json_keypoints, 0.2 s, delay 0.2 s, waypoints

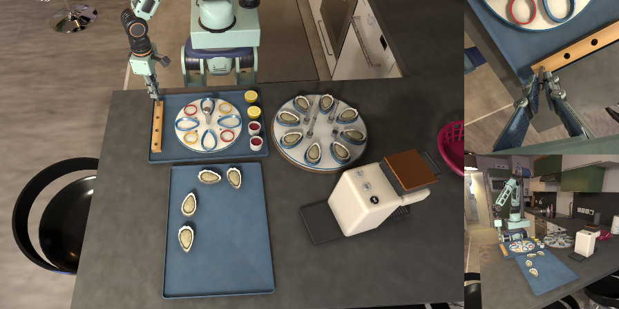R 324 -239 102, 0 0 -100, 98 -20 0, 11. Base. Camera 1168 11 973, -54 2 -84, 5 100 -1
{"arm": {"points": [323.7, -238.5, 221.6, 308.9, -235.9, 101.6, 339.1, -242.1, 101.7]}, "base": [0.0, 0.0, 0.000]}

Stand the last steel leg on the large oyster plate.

{"arm": {"points": [323.6, -237.4, 241.1, 314.8, -235.6, 121.1, 334.4, -239.5, 121.2]}, "base": [0.4, -0.1, 0.000]}
